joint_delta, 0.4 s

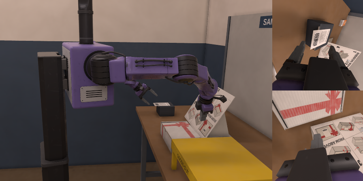R joints 94 24 61 69 103 51 34, 641 -79 154, 21 37 -91, 18 90 40, 0. L joints 108 69 29 85 35 -5 -22, 598 469 118, 74 -18 -65, 63 -14 76, 74. Torso joints 826. Base. Camera -151 -1120 603, 36 90 -24, 93 -36 2

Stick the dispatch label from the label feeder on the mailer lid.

R500500500499500500500501 L486508519497498501491500
